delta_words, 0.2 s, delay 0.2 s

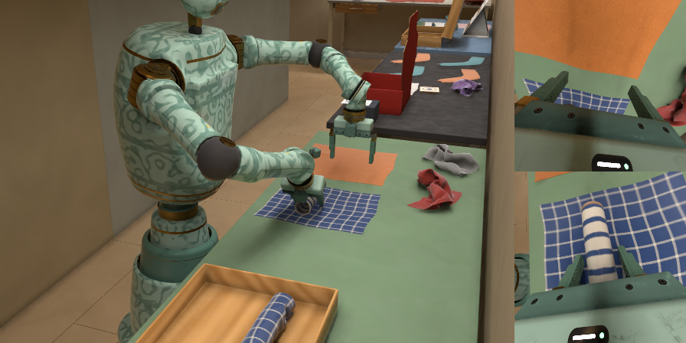R 143 692 1488, 22 76 61, 94 0 -35, 62. L 287 630 1668, 0 100 0, 93 0 -37, 110. Base. Camera 1512, 0 38 93, 100 0 0

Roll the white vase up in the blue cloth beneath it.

R left 3 up 33 near 8 tipnear 2 tipleft 1 L left 28 near 4 tipaway 0 close 17 B500500500
